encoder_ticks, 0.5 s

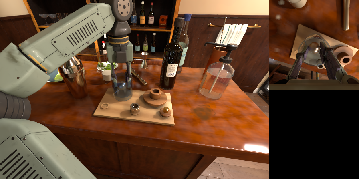R joints -73 115 61 99 59 112 -60, 625 117 84, 0 1 -100, 36 -93 0, 36. Torso joints 597. Base. Head 8 37. Camera 242 12 341, 79 11 -60, 14 -99 0
1218,3351,2744,3177,2723,3317,1368,36,597,0,0,2048,2137,2470

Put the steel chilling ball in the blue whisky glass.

1215,3344,2752,3189,2726,3308,1366,24,596,0,0,2048,2137,2470
